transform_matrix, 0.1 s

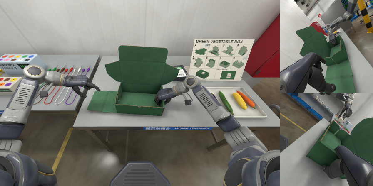R 490 -134 19, 2 10 -99, 8 99 10, 4, tips 14 38 123, 16 56 124, 4 58 123, -12 58 121, -28 59 109. L 491 274 137, 9 -31 -95, -28 90 -33, 50, tips 15 -2 124, 15 -91 126, 6 -43 74, -10 -40 66, -22 -39 59. Base. Head 0 50. Camera 108 1 589, 64 0 -77, 0 -100 0
right matrix: -0.997 0.077 0.020 0.490 0.079 0.992 0.099 -0.134 -0.013 0.100 -0.995 0.019; gripper: 0.004; thumb: 0.014 0.038 0.123; index: 0.016 0.056 0.124; middle: 0.004 0.058 0.123; ring: -0.012 0.058 0.121; little: -0.028 0.059 0.109
left matrix: -0.957 -0.277 0.086 0.491 -0.290 0.904 -0.315 0.274 0.010 -0.326 -0.945 0.137; gripper: 0.050; thumb: 0.015 -0.002 0.124; index: 0.015 -0.091 0.126; middle: 0.006 -0.043 0.074; ring: -0.010 -0.040 0.066; little: -0.022 -0.039 0.059
base: 0.000 0.000 0.000
head: 0.000 0.871

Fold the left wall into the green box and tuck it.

right matrix: -0.997 0.082 0.008 0.490 0.082 0.991 0.106 -0.134 0.001 0.106 -0.994 0.013; gripper: 0.000; thumb: 0.020 0.071 0.106; index: 0.020 0.037 0.115; middle: 0.004 0.054 0.122; ring: -0.012 0.057 0.120; little: -0.028 0.060 0.109
left matrix: -0.943 -0.322 0.080 0.508 -0.332 0.909 -0.253 0.285 0.009 -0.266 -0.964 0.124; gripper: 0.037; thumb: 0.016 -0.014 0.108; index: 0.015 -0.084 0.115; middle: 0.006 -0.044 0.075; little: -0.021 -0.039 0.059
head: 0.000 0.869
